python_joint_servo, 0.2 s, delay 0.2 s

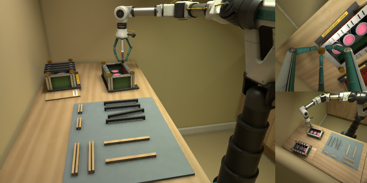R joints 25 85 -25 61 -94 87 136, 403 -722 104, 0 0 -100, 96 29 0, 36, tips 0 -24 199, 22 11 199, -21 13 199. Torso joints 420. Base. Camera 683 558 521, -26 -86 -44, -96 28 1
arm.servo_j([0.434, 1.489, -0.440, 1.066, -1.633, 1.515, 2.376])
arm.gripper.move(0.036)
arm.move_thumb(0.000, -0.024, 0.199)
arm.move_index(0.022, 0.011, 0.199)
arm.move_middle(-0.021, 0.013, 0.199)
torso.move(0.420)
base.move(0.000, 0.000, 0.000)

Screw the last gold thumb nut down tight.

arm.servo_j([0.507, 1.475, -0.419, 1.058, -1.688, 1.595, 2.364])
arm.gripper.move(0.038)
arm.move_thumb(0.000, -0.025, 0.199)
arm.move_index(0.021, 0.012, 0.199)
arm.move_middle(-0.022, 0.013, 0.199)
